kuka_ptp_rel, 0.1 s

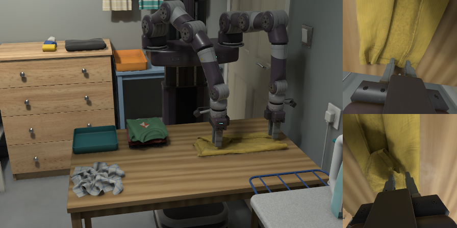R joints -25 61 41 47 0 31 -64, 471 5 36, -1 -1 -100, 100 0 -1, 31. L joints 14 80 -12 106 -1 6 -103, 431 279 28, 0 0 -100, -100 0 0, 29. Torso joints 841. Base. Camera 1926 -461 792, -91 17 -38, 19 98 -1

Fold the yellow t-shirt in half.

R: PTP_REL {A1 0.29, A2 0.88, A3 -0.97, A4 -0.91, A5 -0.01, A6 1.04, A7 -0.28}
R: GRIP(33.8)
L: PTP_REL {A1 -0.15, A2 0.12, A3 -0.21, A4 -0.75, A5 0.07, A6 0.84, A7 0.08}
